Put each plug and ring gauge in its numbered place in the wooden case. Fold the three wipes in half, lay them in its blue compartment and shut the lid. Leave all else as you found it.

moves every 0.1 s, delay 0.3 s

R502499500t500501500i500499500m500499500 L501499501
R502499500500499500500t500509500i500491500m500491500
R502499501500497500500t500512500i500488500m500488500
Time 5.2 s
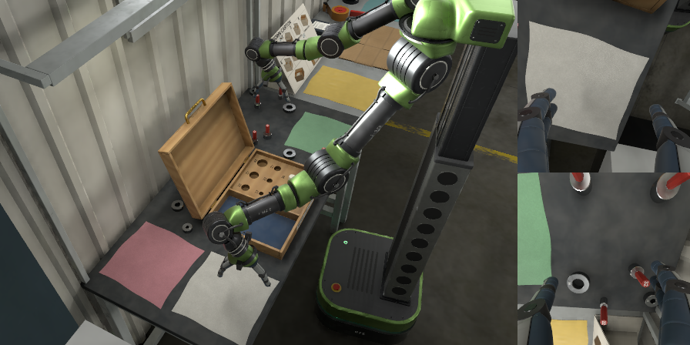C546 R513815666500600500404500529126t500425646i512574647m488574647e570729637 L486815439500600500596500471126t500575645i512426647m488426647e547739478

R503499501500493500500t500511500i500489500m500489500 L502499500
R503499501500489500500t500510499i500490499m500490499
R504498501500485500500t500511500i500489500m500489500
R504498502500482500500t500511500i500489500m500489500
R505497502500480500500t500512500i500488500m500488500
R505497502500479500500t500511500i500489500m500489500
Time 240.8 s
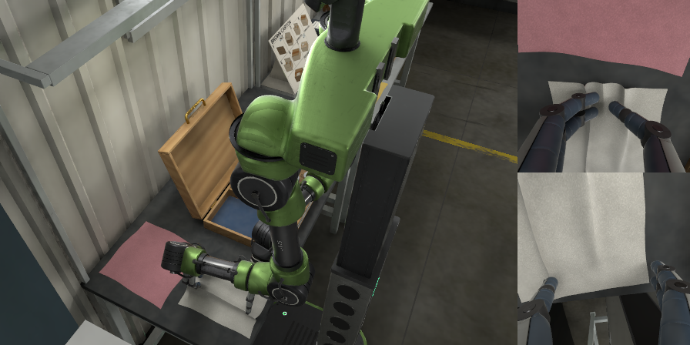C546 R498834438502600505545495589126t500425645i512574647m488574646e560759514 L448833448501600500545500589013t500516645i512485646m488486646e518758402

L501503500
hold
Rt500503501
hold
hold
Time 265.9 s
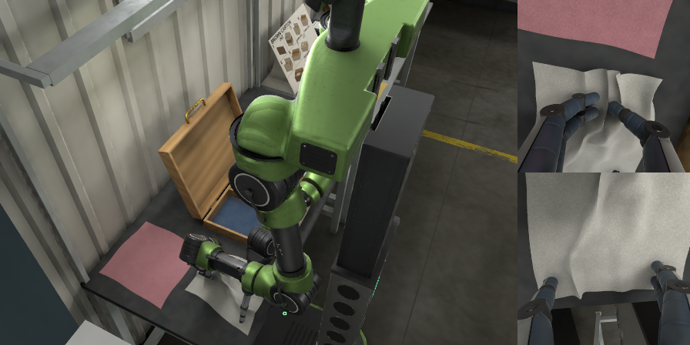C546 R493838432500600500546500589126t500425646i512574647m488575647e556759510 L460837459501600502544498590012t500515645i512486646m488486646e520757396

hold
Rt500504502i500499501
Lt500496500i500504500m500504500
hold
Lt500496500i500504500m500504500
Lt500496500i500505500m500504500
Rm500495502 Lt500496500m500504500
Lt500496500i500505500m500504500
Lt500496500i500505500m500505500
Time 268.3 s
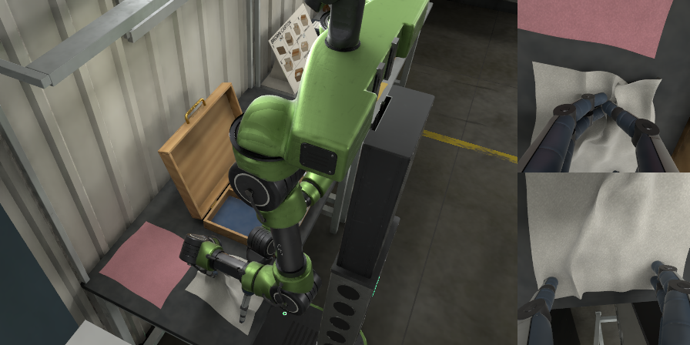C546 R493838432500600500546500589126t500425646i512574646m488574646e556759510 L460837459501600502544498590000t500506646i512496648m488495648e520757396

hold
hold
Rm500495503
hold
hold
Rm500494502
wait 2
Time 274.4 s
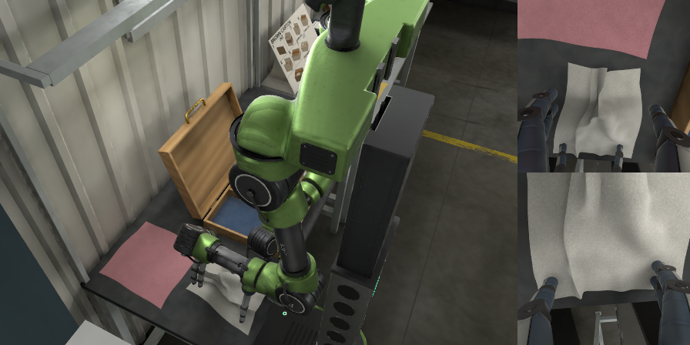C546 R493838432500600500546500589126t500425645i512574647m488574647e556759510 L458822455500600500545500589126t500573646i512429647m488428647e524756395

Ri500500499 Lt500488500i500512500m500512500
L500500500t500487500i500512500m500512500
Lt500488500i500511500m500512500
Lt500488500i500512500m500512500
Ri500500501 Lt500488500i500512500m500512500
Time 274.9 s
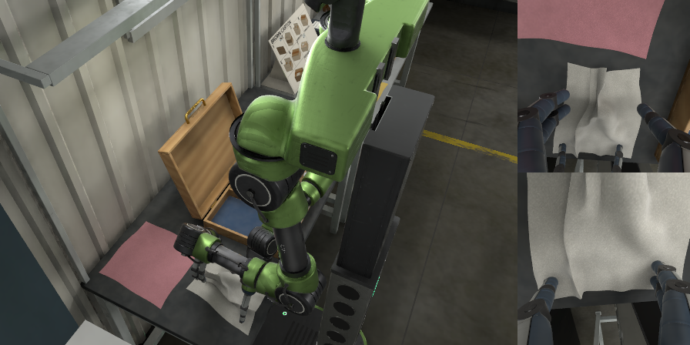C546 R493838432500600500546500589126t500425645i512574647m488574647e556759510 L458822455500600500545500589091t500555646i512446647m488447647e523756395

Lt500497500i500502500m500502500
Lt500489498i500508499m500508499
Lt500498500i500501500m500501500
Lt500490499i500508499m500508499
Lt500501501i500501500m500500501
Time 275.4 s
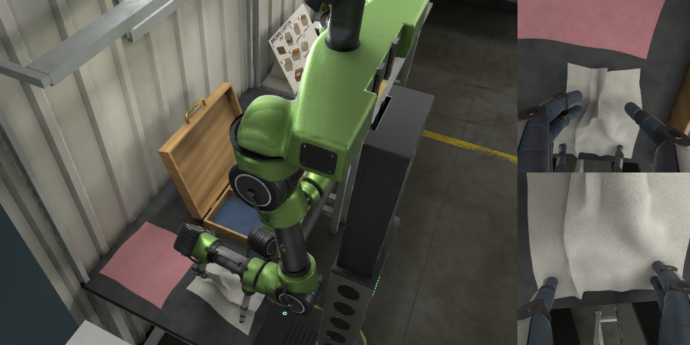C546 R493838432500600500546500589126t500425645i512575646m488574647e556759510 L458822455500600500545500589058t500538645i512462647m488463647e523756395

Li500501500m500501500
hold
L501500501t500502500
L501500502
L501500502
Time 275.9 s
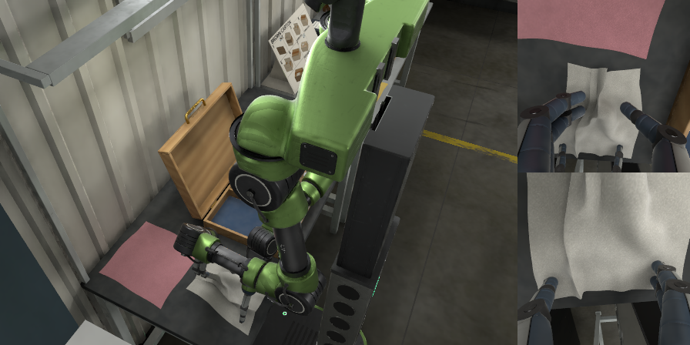C546 R493838432500600500546500589126t500425645i512574647m488574647e556759510 L458822455500600500545500589049t500533645i512466646m488466647e523756395

Ri500499500 L501500502
L501500502
L501500502
L501500502
L501501502
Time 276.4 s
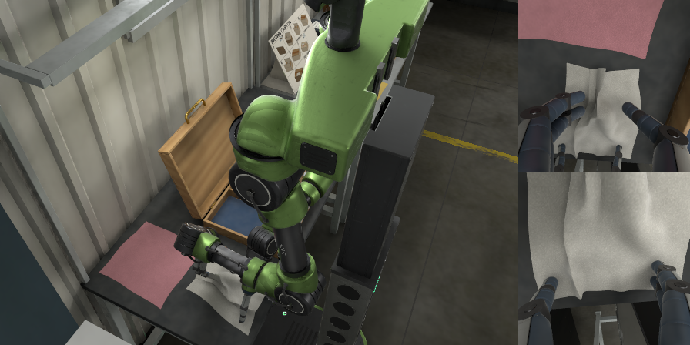C546 R493838432500600500546500589126t500425645i512574647m488574647e556759510 L458822456500600500545500589051t500535645i512466646m488466646e523756395

L501501503
hold
L501500502
L501500502
L501500502
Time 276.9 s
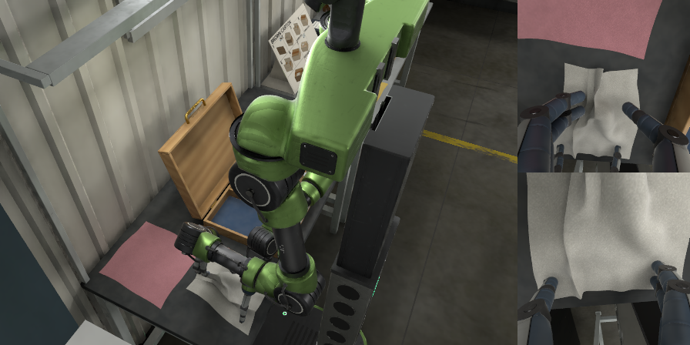C546 R493838432500600500546500589126t500425645i512574646m488574647e556759510 L458823457500600500545500589051t500535645i512466646m488466646e523756395

L501500502
L501500502
L501501502
L501501502
Rm500496501 L501501502
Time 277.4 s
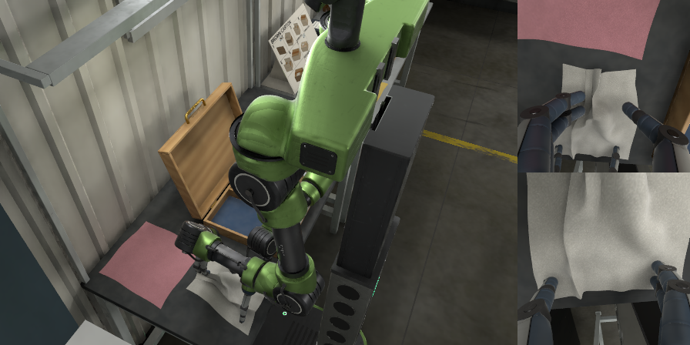C546 R493838432500600500546500589126t500425645i512574646m488574647e556759510 L458823457500600500545500589051t500535645i512466646m488466646e522756395

L501500502
L501500502
Rm500496502 L501500502
L501500502
L500500502
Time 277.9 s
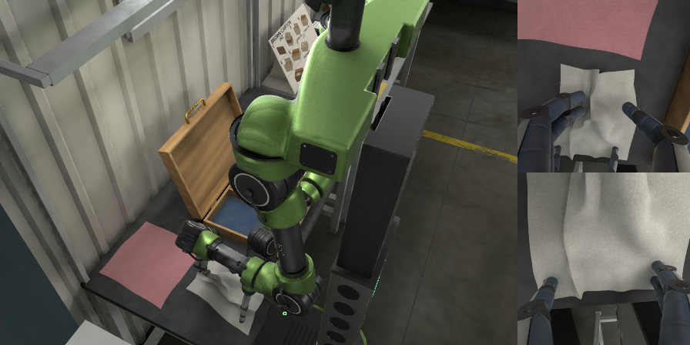C546 R493838432500600500546500589126t500425645i512574646m488574646e556759510 L458823458500600500545500589051t500535645i512466646m488466646e522757395

hold
hold
L501500500
hold
hold
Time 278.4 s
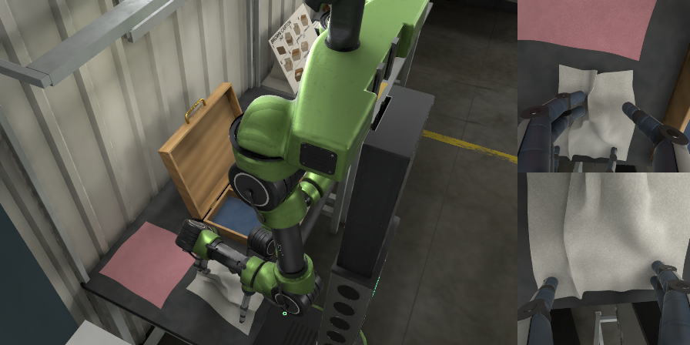C546 R493838432500600500546500589126t500425645i512574646m488574647e556759510 L458823459500600500545500589051t500535645i512466646m488466646e521757395

hold
Ri500498501
Lt500495500i500505500m500505500
R501501501 L500500499
R501499501 L499501497t500495500
R501496501 L497501494t500495500i500505500m500505500
R501494501i500499500 L496502492t500495500i500505500m500505500
R501492501t500501500i500501499m500499500 L495504491t500495500m500505500
R502492501t500498499m500502499 L495506491t500495500i500505500m500505500
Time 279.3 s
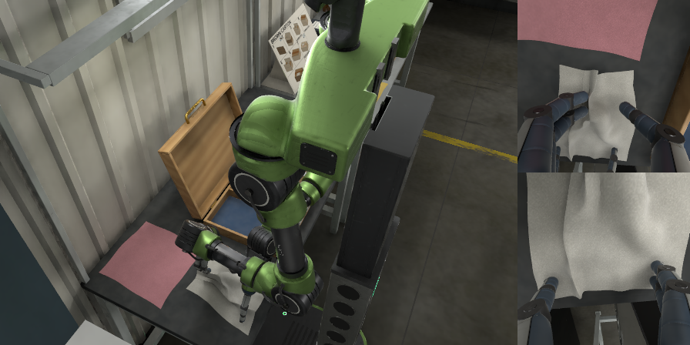C546 R493837432500600500546500589126t500426646i512573647m488573647e557759510 L458824458500600500545500589042t500530645i512470646m488471646e521757395

R502492501t500497499m500503499 L496508493t500495500i500505500m500505500
R501492501500499500500i500501500m500503499 L497510495t500495500m500505500
R501492501 L499512497t500495500i500504500m500505500
R501491500 L499512498t500495500i500504500m500505500
R501491500 L499510498t500495500i500504500m500505500
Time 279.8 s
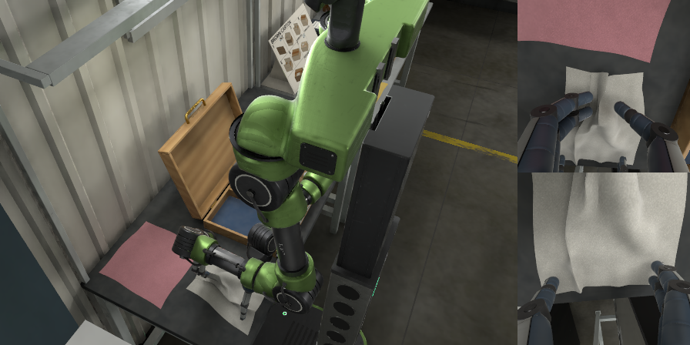C546 R494834433500600500546500589126t500426646i512574646m488573647e557759511 L456826455500600500545500589028t500523645i512477646m488478646e522757397

R501491501 L499507499t500495500i500504500m500505500
R501492501 Lt500495500i500504500m500505500
R502492501 Lt500495500i500504500m500505500
R502492501 Lt500495500i500504500m500505500
R502492501 Lt500495500i500504500m500505500
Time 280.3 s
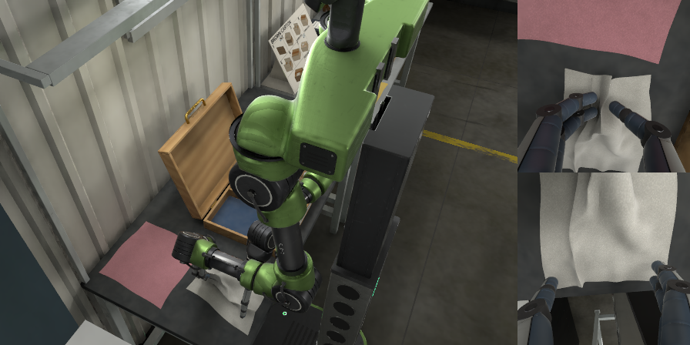C546 R494831433500600500545500589126t500425646i512574646m488574647e558759512 L455830454500600500545500589014t500515645i512483646m488485646e521757397

R501494501 Lt500495500i500504500m500505500
R501496501 Lt500495500i500505500m500505500
Lt500495500i500505500m500505500
Lt500495500i500505500m500505500
Lt500494500i500505500m500506500
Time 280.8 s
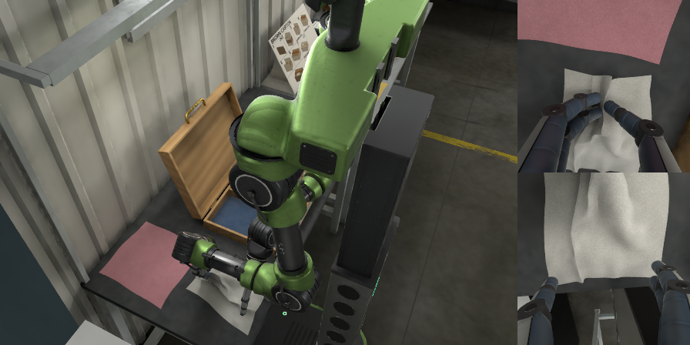C546 R494828433500600500545500589126t500425646i512574646m488574647e559759513 L455830454500600500545500589001t500508645i512488646m488492647e521757398

Lt500497499i500506500m500507499
Lt500498498i500507499
Lt500498498i500508499m500504498
Lt500491496i500506497m500508496
Lt500483493i500510495m500513494
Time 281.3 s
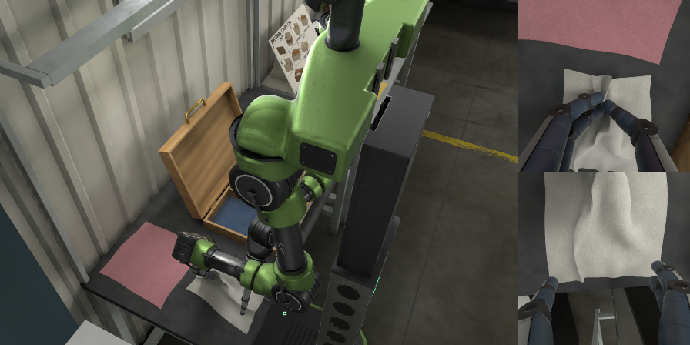C546 R494827433500600500545500589126t500425646i512574646m488574647e559759513 L455830454500600500545500589000t500507647i512492648m488494649e521757398

Lt500476487i500515491m500519490
Lt500475486i500517491m500520490
Li500517491
hold
hold
Lt500481489i500513493m500516491
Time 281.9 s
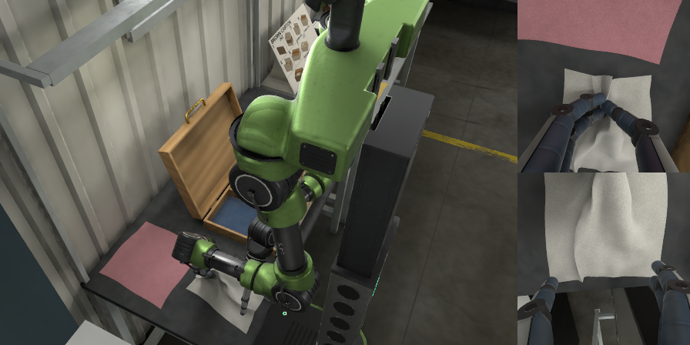C546 R494827433500600500545500589126t500425646i512574646m488574647e559759513 L455830454500600500545500589000t500505646i512495647m488495648e521757398

Lt500496495i500501497m500502496
Lt500512499i500488499m500488498
Lt500517500i500485500m500486499
Lt500518501i500484501m500483500
Lt500510501i500491501m500490501
Lt500503500i500497500m500496500
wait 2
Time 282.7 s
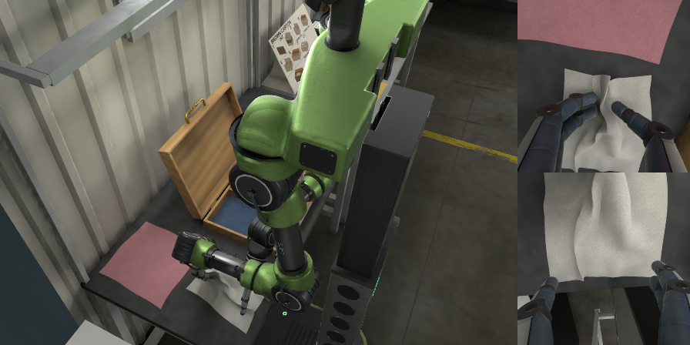C546 R494827433500600500545500589126t500425646i512574646m488574647e559759513 L455830454500600500545500589026t500522645i512479647m488479646e521757398

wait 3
L501500500
L501502500
L501504500
L501507500
L501508501
L502509501
L502508501
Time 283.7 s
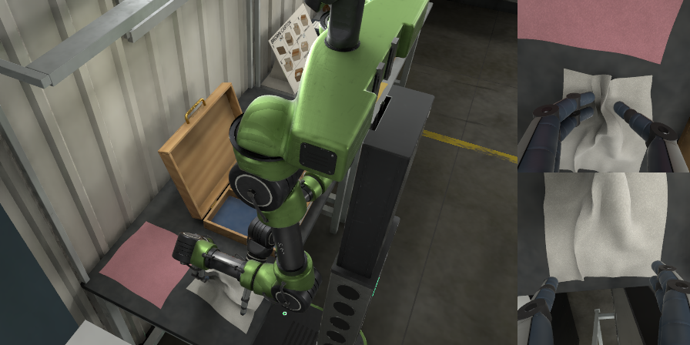C546 R494827433500600500545500589126t500425646i512574646m488574647e559759513 L455832454500600500545500589026t500523645i512479646m488479646e521757398

L501506500
L501504500
hold
hold
hold
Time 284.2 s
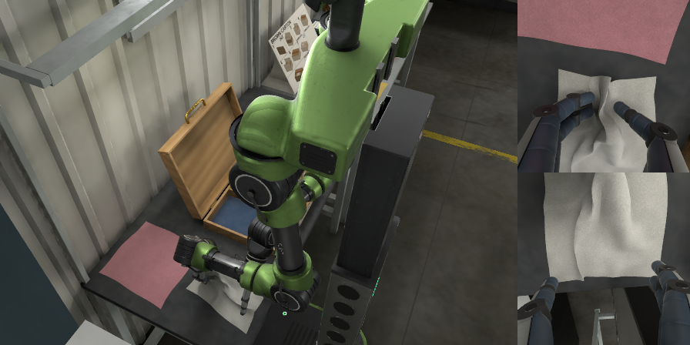C546 R494827433500600500545500589126t500425646i512574646m488574647e559759513 L456835454500600500545500589026t500523645i512479646m488479646e520757398

hold
Lt500496500i500504500m500504500
hold
Lt500496500i500504500
Lt500496500i500505500m500504500
Lt500496500m500504500
Lt500496500i500505500
Lt500496500i500505500m500504500
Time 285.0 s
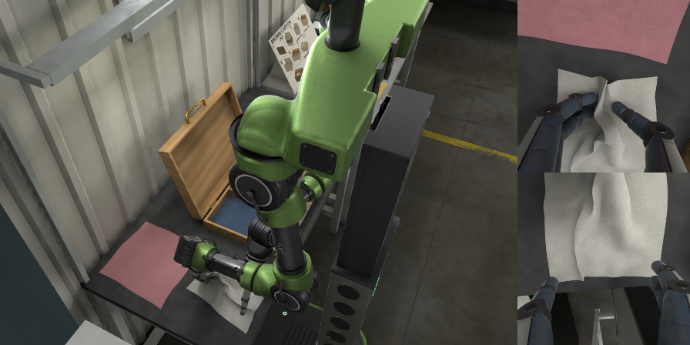C546 R494827433500600500545500589126t500425646i512574646m488574647e559759513 L456835454500600500545500589019t500519645i512482646m488482646e521757398

Lt500496500i500505500m500504500
Lt500496500i500505500
Lt500496500i500505500m500504500
Lt500496500i500505500m500504500
Lt500496500i500505500m500504500
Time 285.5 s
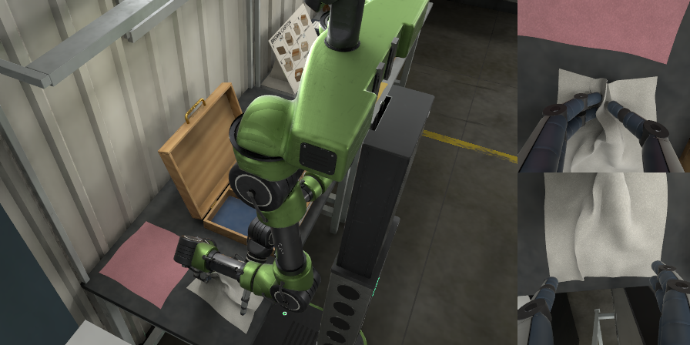C546 R494827433500600500545500589126t500425646i512574646m488574647e559759513 L456835454500600500545500589008t500513645i512489647m488487646e521757398

Lt500495500i500505500m500504500
Lt500495500i500505500m500505500
Lt500498500i500506500
Lt500499499i500503499m500507499
Lm500508499
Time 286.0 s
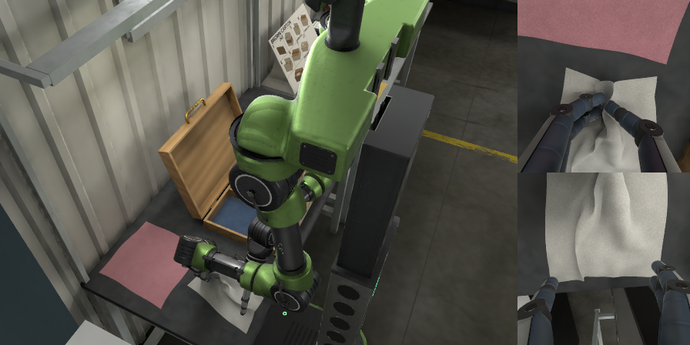C546 R494827433500600500545500589126t500425646i512574646m488574647e559759513 L456835454500600500545500589000t500509646i512494647m488491647e521757398

Lt500495498i500504498m500503498
Lt500486495i500510496m500508496
Lt500479490i500516493m500513493
Lt500475486i500520490m500518491
hold
hold
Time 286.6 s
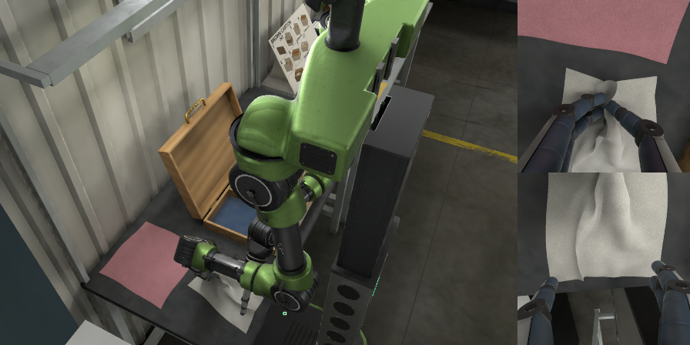C546 R494827433500600500545500589126t500425646i512574646m488574647e559759513 L456835454500600500545500589000t500510647i512495648m488494647e521757398

hold
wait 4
L500498500
L501496500
L501491500
L501487499
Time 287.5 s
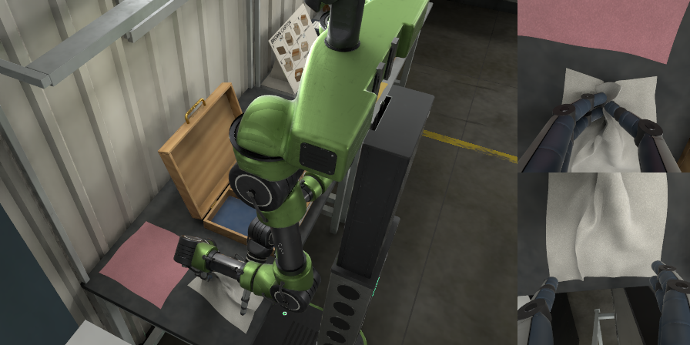C546 R494827433500600500545500589126t500425646i512574646m488574647e559759513 L456835454500600500545500589000t500509646i512495648m488494647e521757398

L501484499
L501483499
L501483499
L501483499
L501482499
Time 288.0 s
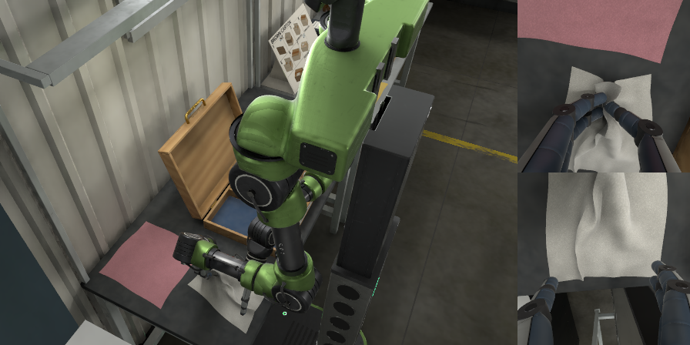C546 R494827433500600500545500589126t500425646i512574646m488574647e559759513 L456831454500600500545500589000t500509646i512495648m488494647e521757397

L502482499
L501482500
L501482500
L501483500
L501484499
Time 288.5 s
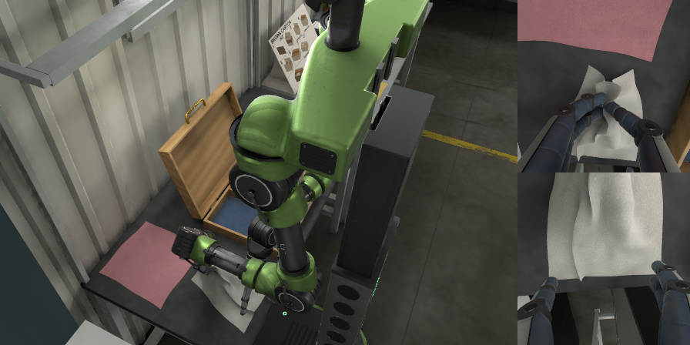C546 R494827433500600500545500589126t500425646i512574646m488574647e559759513 L456823454500600500545500589000t500509646i512495648m488494647e523756397

L501487499
L501491500
L501495500
hold
hold
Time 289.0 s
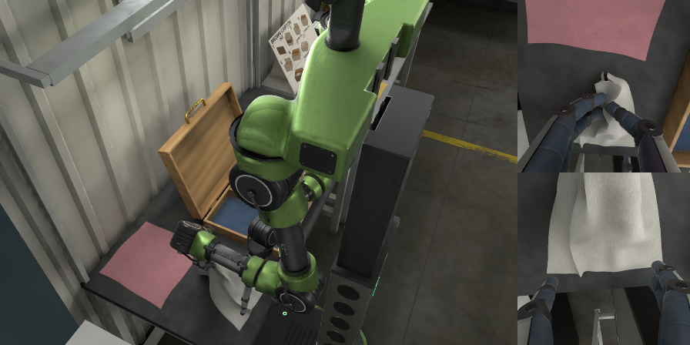C546 R494827433500600500545500589126t500425646i512574646m488574647e559759513 L456816453500600500545500589000t500509646i512495648m488494647e524756396

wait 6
R501500502t500505500i500495500m500495500
R500501504
R500502508501500501500i500495500
R500504511t500504500i500496500m500496500
R500504514t500502500i500499500m500501500
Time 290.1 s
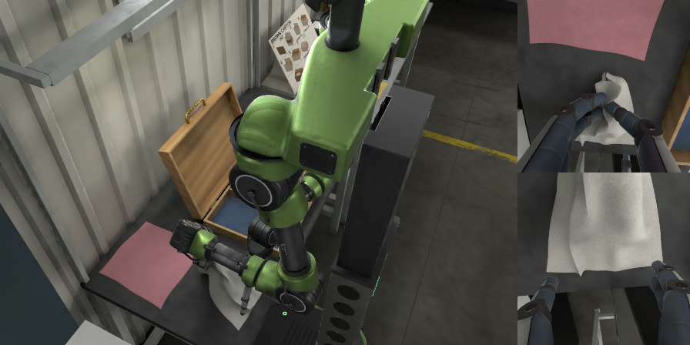C546 R494827434500600500545500589126t500427646i512571647m488571647e559759513 L456816453500600500545500589000t500509646i512495648m488494647e524756396

R500505515t500506502i500495501m500496501
R500505515t500502500i500498500m500498500
R500507514t500507501i500494501m500494501
R500508510t500515502i500489502m500489502
R500509507t500501500i500499500m500500499
